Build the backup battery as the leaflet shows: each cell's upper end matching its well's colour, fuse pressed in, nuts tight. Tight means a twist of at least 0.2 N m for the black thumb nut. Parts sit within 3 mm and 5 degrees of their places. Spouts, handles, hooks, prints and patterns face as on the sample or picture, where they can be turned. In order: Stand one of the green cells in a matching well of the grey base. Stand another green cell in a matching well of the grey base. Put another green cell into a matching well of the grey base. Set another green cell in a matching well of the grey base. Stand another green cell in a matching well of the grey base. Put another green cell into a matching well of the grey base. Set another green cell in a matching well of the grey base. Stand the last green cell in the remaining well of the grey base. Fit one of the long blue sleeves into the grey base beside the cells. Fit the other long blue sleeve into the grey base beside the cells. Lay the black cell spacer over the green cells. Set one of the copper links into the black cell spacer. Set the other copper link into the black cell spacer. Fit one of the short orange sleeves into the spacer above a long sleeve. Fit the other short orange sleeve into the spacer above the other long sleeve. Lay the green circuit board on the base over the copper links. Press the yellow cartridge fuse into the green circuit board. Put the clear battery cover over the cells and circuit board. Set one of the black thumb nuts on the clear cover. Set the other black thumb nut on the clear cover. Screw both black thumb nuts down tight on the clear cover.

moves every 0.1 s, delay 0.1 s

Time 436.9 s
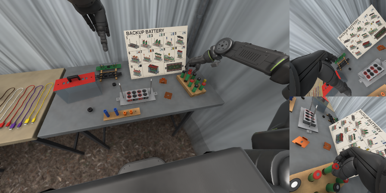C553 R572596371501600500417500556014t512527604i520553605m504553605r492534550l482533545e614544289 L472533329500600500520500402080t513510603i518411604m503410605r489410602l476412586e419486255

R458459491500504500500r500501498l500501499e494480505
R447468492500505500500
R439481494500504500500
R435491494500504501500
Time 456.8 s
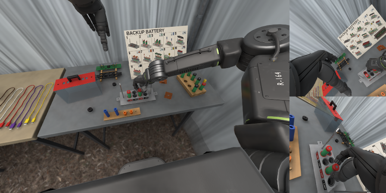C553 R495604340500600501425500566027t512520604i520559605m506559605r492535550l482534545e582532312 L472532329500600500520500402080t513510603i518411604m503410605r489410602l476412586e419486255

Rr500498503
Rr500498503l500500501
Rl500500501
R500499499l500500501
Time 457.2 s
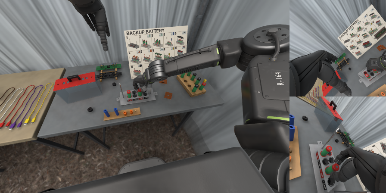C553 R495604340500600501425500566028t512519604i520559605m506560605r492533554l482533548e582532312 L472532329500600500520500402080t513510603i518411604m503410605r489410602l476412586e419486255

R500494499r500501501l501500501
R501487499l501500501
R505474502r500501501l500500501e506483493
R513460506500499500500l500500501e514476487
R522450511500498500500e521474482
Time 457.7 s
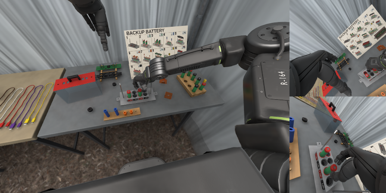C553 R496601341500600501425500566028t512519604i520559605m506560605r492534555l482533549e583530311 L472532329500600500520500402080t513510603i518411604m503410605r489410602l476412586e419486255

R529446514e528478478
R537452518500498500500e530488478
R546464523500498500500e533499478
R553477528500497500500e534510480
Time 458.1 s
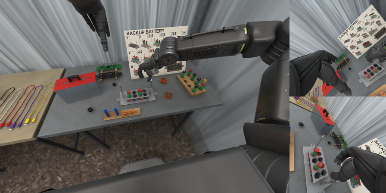C553 R504585345500600501424500565028t512519604i520559605m506560605r492534555l482533550e591523305 L472533329500600500520500402080t513510603i518411604m503410605r489410602l476412586e419486255

R558489530e532514481
R560495531500497500500
R561498531
R561499532500498499500
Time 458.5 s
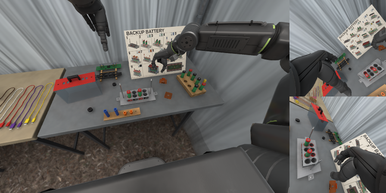C553 R523579355499600500422499563028t512519604i520559605m506560605r492534555l482533550e602526298 L472532329500600500520500402080t513510603i518411604m503410605r489410602l476412586e419486255

R561500531500498499500
R561500532501498499500e509513495
R560500531501498499500e505510498
R560499531501498499500e501507501
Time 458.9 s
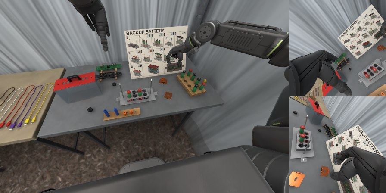C553 R543579366500600500420500561028t512519604i520559605m506560605r492534555l482533550e608532294 L472532329500600500520500402080t513510603i518411604m503410605r489410602l476412586e419486255

R560499531501498499500
R559505530500497499500
R556515529
R549528526500498499500
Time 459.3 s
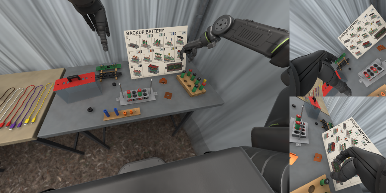C553 R563579377500600500419500558028t512519604i520559605m506560605r492534555l482533550e608535295 L472532329500600500520500402080t513510603i518411604m503410605r489410602l476412586e419486255

R540540521501498499500
R529543515
R518538508
R508527503
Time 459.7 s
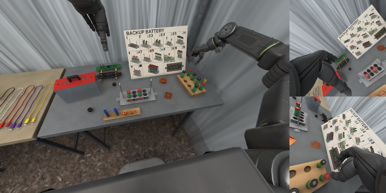C553 R578590385499600500417500556028t512519604i520559605m506560605r492534555l482533550e603542300 L472532329500600500520500402080t513510603i518411604m503410605r489410602l476412586e419486255

R503514500
hold
hold
hold
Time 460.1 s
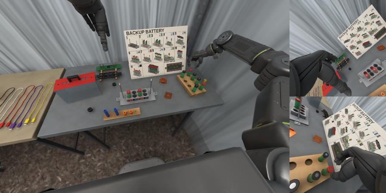C553 R581597386500600500417500556028t512519604i520559605m506560605r492534555l482533550e602546302 L472532329500600500520500402080t513510603i518411604m503410605r489410602l476412586e419486255

hold
hold
hold
hold
R499499499
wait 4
R498498498
hold
hold
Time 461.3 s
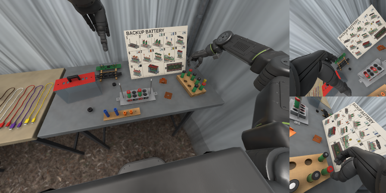C553 R580598386500600500417500556028t512519604i520559605m506560605r492534555l482533550e602546302 L472532329500600500520500402080t513510603i518411604m503410605r489410602l476412586e419486255

hold
R499504498500499500500e496499504
R499509497
R499513497
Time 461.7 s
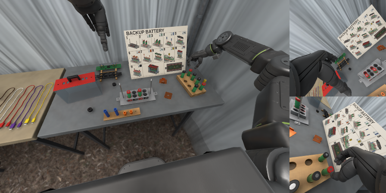C553 R580598386500600500417500556028t512519604i520559605m506560605r492534555l482533550e602546302 L472532329500600500520500402080t513510603i518411604m503410605r489410602l476412586e419486255

R499515497
R499514498
R499512499
R499508499
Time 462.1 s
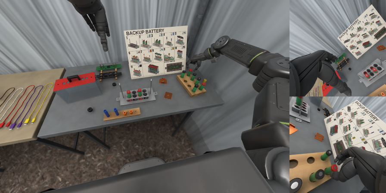C553 R580603386500600500417500555028t512519604i520559605m506560605r492534555l482533550e602547302 L472532329500600500520500402080t513510603i518411604m503410605r489410602l476412586e419486255

hold
hold
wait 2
Rt500505500i500495500m500495500
hold
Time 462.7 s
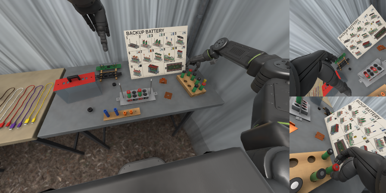C553 R580605386500600500417500555028t512519604i520559605m506560605r492534555l482533550e602548302 L472532329500600500520500402080t513510603i518411604m503410605r489410602l476412586e419486255

Ri500495500m500495500
Rt500504500i500497500m500496500
Rt501504499m499497499
Rt501510497i499496499m499495498r500500498l500500498
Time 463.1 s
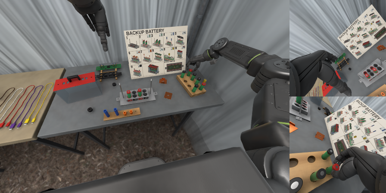C553 R580605386500600500417500555018t512524604i520554605m506555606r492534555l482533550e602548302 L472532329500600500520500402080t513510603i518411604m503410605r489410602l476412586e419486255

Rt501511496i499495498m499494497l501500498
Rt501512497i499494498m500493497r500500497
R499495498t500510497l501500498
R499488498r500500498
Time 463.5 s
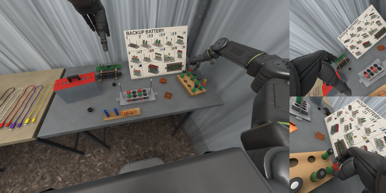C553 R580605386500600500417500555014t513526604i520552605m505553605r492534553l482533548e602548302 L472533329500600500520500402080t513510603i518411604m503410605r489410602l476412586e419486255

R499480498r500500498l500500498
R499474499r500500498l500500498
R499464499500499500500
R499453499500498500500t500512496r500500498l500500498
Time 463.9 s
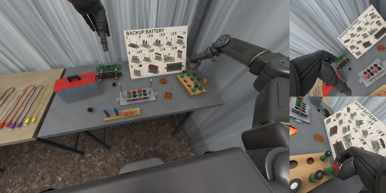C553 R580600386500600500417500555014t513526604i520552605m505553605r492534551l482533545e602546301 L472532329500600500520500402080t513510603i518411604m503410605r489410602l476412586e419486255

R491447495500497500500t500514495i499494498m500492497r500500498e499477498
R477448489500496500500t501516495i499493498m500491497l500501499
R461459483500495500500t501515495r500501498
R449475477499495500500
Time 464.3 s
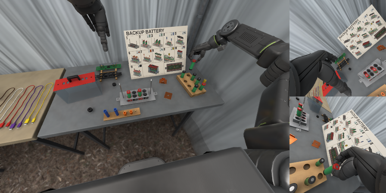C553 R578585385500600500415500553014t512527604i520552605m505554605r492534549l482533544e603540300 L472533329500600500520500402080t513510603i518411604m503410605r489410602l476412586e419486255

R441488474499496500500l500501499e504490494
R437495473500496500500e501492498
R435498472500496501500r499501499e498491500
R434499472500496501500e494493504
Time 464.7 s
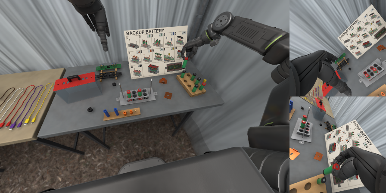C553 R560578378501600500413501549014t512527604i520552605m506554605r492534547l482535543e605535298 L472532329500600500520500402080t513510603i518411604m503410605r489410602l476412586e419486255

R434500472500496501500e490491507
R434500472500496501500e486491510
R435499472500496501500e482488512
R435499472500496501500
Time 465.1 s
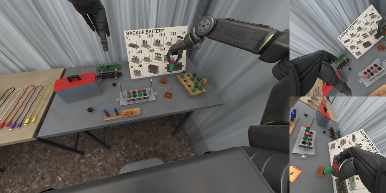C553 R538579369501600500411501545014t512527604i520552605m506554605r491535547l482535543e602532299 L472533329500600500520500402080t513510603i518411604m503410605r489410602l476412586e419486255

R435499472500496501500
R435499472500496501500
R436499472500496500500e467487517
R436499472500496500500e463485517
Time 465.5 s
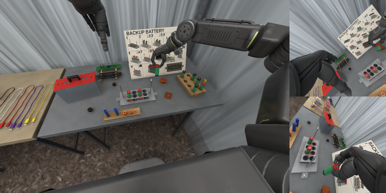C553 R517579360500600500409500541014t512527604i520552605m506554605r491535547l482535543e595528304 L472533329500600500520500402080t513510603i518411604m503410605r489410602l476412586e419486255

R436499472500496500500e460485516
R436499472500496501500e457486515
R438502473500496501500e455489514
R440507474500496501500e454493513
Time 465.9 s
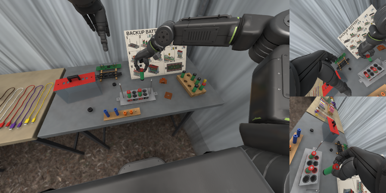C553 R496579351501600500407501537014t512527604i520552605m506554605r491535547l482535543e582523309 L472532329500600500520500402080t513510603i518411604m503410605r489410602l476412586e419486255

R452513479500496501500e461498511
R471518487
R488517493
R497511497
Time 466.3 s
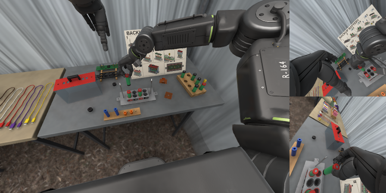C553 R479582344500600500405500532014t512527604i520552605m506554605r491535547l482535543e570521313 L472532329500600500520500402080t513510603i518411604m503410605r489410602l476412586e419486255

Rt500510498i499496499m499493497r500501500
R500501499
Rt501510497
hold
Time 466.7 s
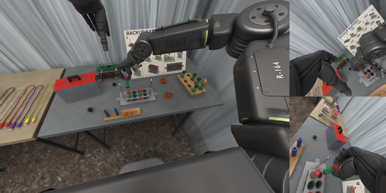C553 R478585344500600500405500532014t512526604i520552605m505553605r491536547l482535543e568522313 L472532329500600500520500402080t513510603i518411604m503410605r489410602l476412586e419486255

Rt500508498i499497499m500494498
Rt500508498
Rt500510497i499496499m500494497
hold
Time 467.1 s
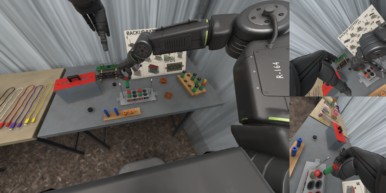C553 R478585344500600500405500532015t512526604i520552605m505553605r491536547l482535543e569522313 L472532329500600500520500402080t513510603i518411604m503410605r489410602l476412586e419486255

hold
hold
hold
R501500499
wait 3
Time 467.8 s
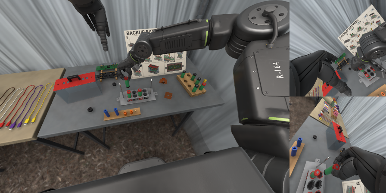C553 R478585344500600500405500532014t512526604i520552605m505553605r491536547l482535543e569522313 L472532329500600500520500402080t513510603i518411604m503410605r489410602l476412586e419486255

R500502499498500499500
R500506500497500499500
R500514500
R500522499498500500500
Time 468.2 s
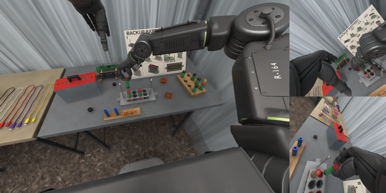C553 R478587344501600498405501532014t512526604i520552605m505553605r491536547l482535543e568523314 L472532329500600500520500402080t513510603i518411604m503410605r489410602l476412586e419486255

R501528499
R501528499
R501522499e495510504
R500515499e495504502
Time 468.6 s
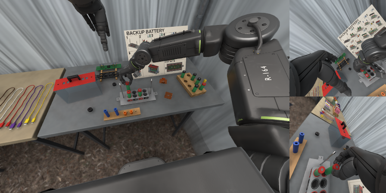C553 R478596344501600496405502532014t512526604i520552605m505553605r491536547l482535543e568528315 L472532329500600500520500402080t513510603i518411604m503410605r489410602l476412586e419486255

R500511499e495504502
R500509499
R500511498
R500512498
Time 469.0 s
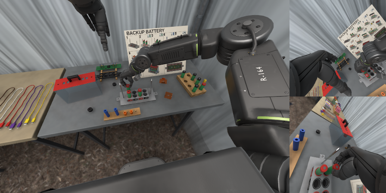C553 R478600344501600497405502532014t512526604i520552605m505553605r491536547l482535543e566529316 L472532329500600500520500402080t513510603i518411604m503410605r489410602l476412586e419486255

R500512499
R500510499
R500507499
hold
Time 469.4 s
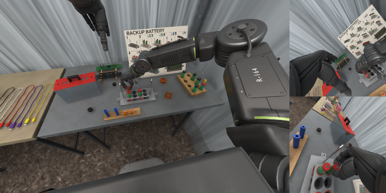C553 R478604344501600497405502532014t512526604i520552605m505553605r491536547l482535543e566531316 L472532329500600500520500402080t513510603i518411604m503410605r489410602l476412586e419486255

hold
hold
hold
Rt500505498i500498499m500497499
Rt500501500i500499500m500499500
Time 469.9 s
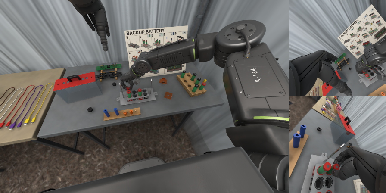C553 R478605344501600497405502532014t512526604i520552605m505553605r491536547l482535543e565531317 L472532329500600500520500402080t513510603i518411604m503410605r489410602l476412586e419486255

Rt500499500i500501500m500501500
Rt500499500i500502500m500502500
Rt500498500i500503500m500503500
Rt500497500i500503500m500503500
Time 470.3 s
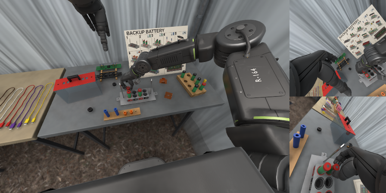C553 R478605344501600497405502532018t512524604i520554605m505555605r491536547l482535543e565531317 L472532329500600500520500402080t513510603i518411604m503410605r489410602l476412586e419486255

Rt500496500i500505500m500504500r500499503l500499503
hold
Rt501498500i500503500r500499506l500498505
Rr500499504l500499503
